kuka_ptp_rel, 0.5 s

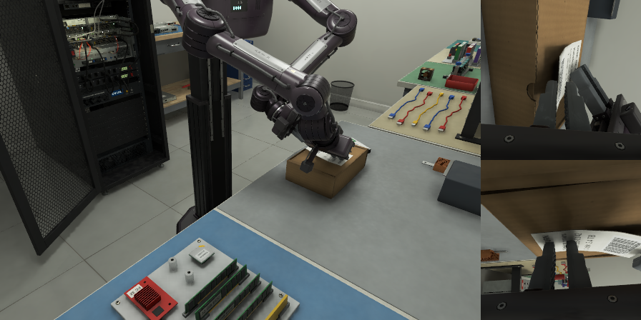R joints 69 18 -93 45 -54 38 19, 572 -25 81, -13 73 -67, -98 -19 -1, 12. L joints 64 5 -127 91 26 -95 16, 478 -30 88, 89 16 -43, 42 8 91, 8. Torso joints 859. Base. Camera 1017 -733 520, -67 54 -50, 63 78 0

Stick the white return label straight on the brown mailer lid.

L: PTP_REL {A1 -3.25, A2 13.17, A3 11.28, A4 9.78, A5 -3.14, A6 15.59, A7 -7.30}
L: GRIP(9.0)
